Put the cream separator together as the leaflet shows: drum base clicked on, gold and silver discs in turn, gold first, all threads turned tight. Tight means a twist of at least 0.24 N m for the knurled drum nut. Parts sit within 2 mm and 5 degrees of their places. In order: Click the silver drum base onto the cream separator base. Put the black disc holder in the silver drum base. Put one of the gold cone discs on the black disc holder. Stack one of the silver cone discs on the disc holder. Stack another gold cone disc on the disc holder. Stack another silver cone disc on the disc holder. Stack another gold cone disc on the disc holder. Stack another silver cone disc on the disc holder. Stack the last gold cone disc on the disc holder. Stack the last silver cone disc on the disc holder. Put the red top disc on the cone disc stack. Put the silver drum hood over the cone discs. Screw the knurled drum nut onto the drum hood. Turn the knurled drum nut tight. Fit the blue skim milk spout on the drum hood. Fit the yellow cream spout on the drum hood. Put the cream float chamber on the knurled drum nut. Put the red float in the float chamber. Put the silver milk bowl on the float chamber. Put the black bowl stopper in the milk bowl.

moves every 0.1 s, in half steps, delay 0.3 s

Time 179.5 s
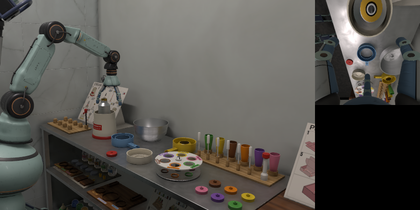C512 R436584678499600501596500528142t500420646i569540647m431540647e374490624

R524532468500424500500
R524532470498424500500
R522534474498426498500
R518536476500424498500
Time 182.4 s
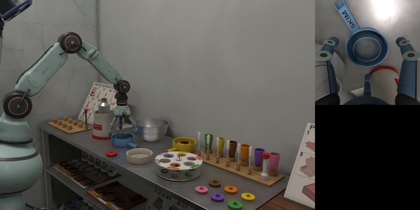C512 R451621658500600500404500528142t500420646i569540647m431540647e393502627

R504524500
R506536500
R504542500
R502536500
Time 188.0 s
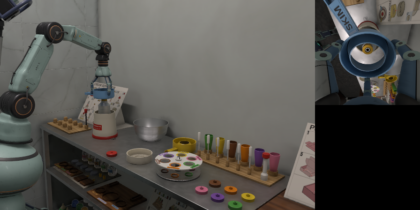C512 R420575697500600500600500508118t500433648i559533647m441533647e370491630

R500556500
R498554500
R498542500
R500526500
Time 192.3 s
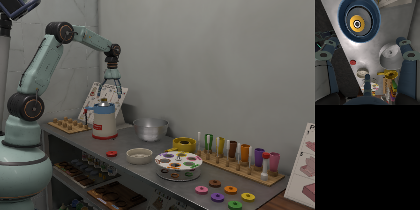C512 R438574683500600500600500507142t500420647i570540647m431540647e388490616

B505467500
B505470500
B504473500
B504477500
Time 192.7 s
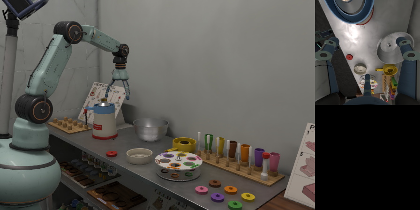C512 R451574674500600500600500507142t500420647i570540647m431540647e400490606

B503481500
B502486500
B501492500
hold
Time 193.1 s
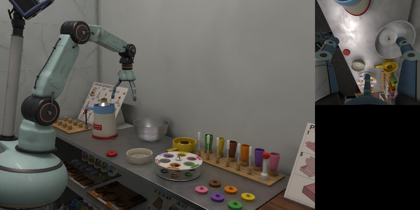C512 R458574668500600500600500507142t500420647i570540647m431540647e407490601

hold
hold
hold
hold
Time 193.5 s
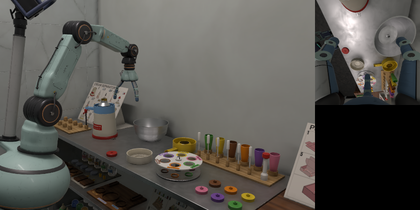C512 R461574666500600500600500507142t500420647i570540647m431540647e410490599

hold
R502502500
R512506496500494500500
R528514490500488500500
R550528482500478500500
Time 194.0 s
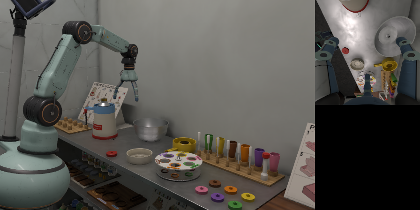C512 R461574666500600500600500507142t500420647i570540647m431540647e410490599

R570538476500470500500
R582544472500466500500
R586546470500464500500
R586546470500464498500
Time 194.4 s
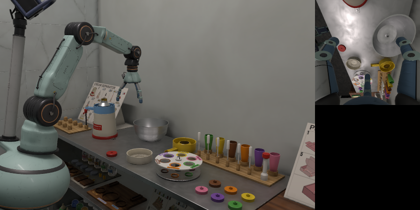C512 R469579663500600500598500520142t500420647i570540647m431540647e416493600

R586548470500462498500
R586546470500462498500
R586546470500464498500
R586546470500464498500
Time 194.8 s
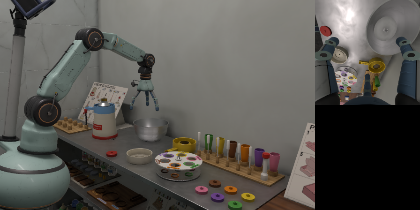C512 R488589657500600500589500546142t500420647i570540647m431540647e427501603

R584546472500464498500
R586548470500464498500
R586548470500462498500
R586546470500462500500
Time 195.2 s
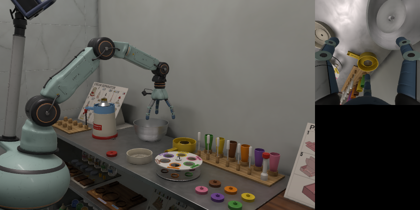C512 R507599650500600500572500569142t500420647i570540647m431540647e440513604

R584548472500464500500
R572552476500468498500
R556552482500470498500
R532542490500476498500
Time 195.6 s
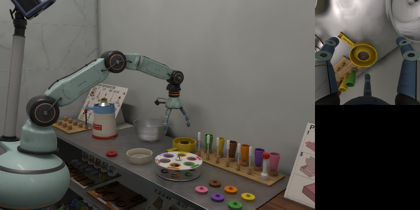C512 R526609644499600500549501587142t500420647i570540647m431540647e453531604

R516532496502484498500
R504518498502492498500
R500508500500496498500
R500502502
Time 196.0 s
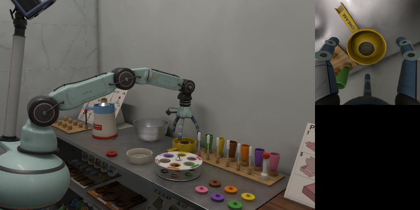C512 R536619640499600500532501595142t500420647i570540647m431540647e459542603

hold
hold
hold
hold
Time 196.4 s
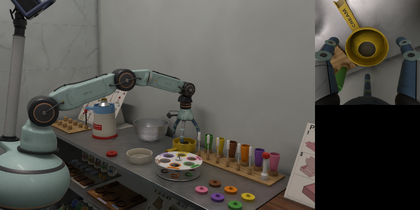C512 R537621640500600500528500596142t500420647i570540647m431540647e459543603

R498512496
R498524494
R500534496
R498542496
R500534498
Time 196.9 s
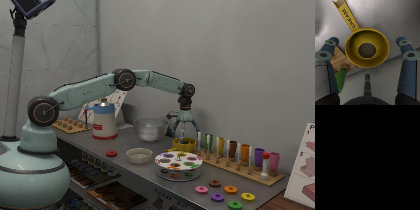C512 R536624640500600500528500596142t500420647i570540647m431540647e459543603

R500520500
R500510500
hold
hold
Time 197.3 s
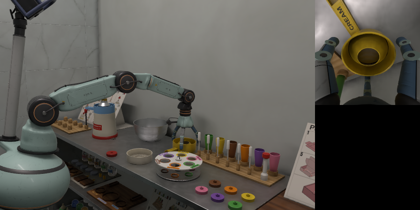C512 R536631639500600500528500596142t500420647i570540647m431540647e460546603

Rt500513500i489494500m510494500
hold
Rt500511500i490495500m509495500
Rt500499501i498499501m501499501
Rt500507502i484491503m516491503
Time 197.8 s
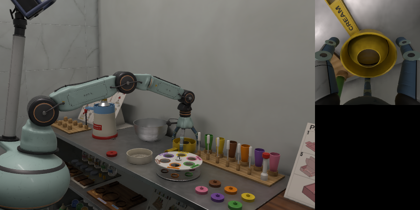C512 R536631639500600500528500596138t500423647i567538647m433538647e460546603

Rt500520502i469482501m531482501
Rt500528501i462478498m539479498
hold
hold
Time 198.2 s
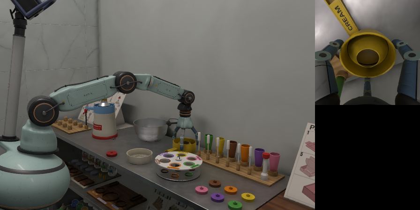C512 R536631639500600500528500596120t500432648i559533648m440533648e460546603

hold
R500488500500498500500
R498470502500496500500
R490442506500488500500
R480420510500478500500
R462414518500474500500
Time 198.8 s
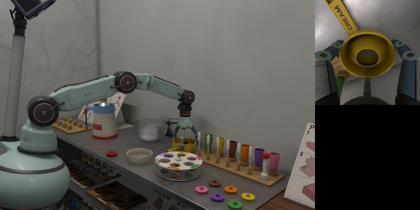C512 R536629639500600500527500596118t500433648i558533648m441533648e460544603

R444418528500474500500
R428428536500476502500
R420440540498478502500
R416450542498478500500
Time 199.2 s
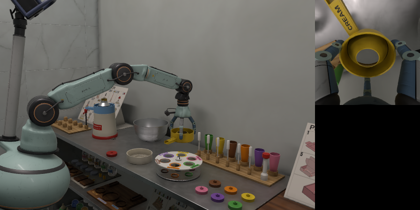C512 R530613642501600500511499599118t500433648i558533648m441533648e452529603

R412456542500478502500
R410458544500478502500
R410458544500478502500
R412458544500478502500
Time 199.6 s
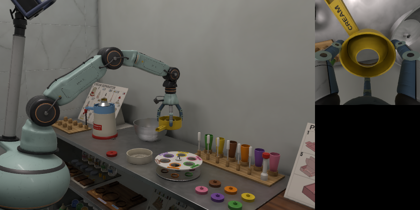C512 R512600651501600500494500600118t500433648i558533648m441533648e440513605

R412458544500476502500
R414460544500476502500
R412460544500478502500
R412460542500478500500i462480498m537479498
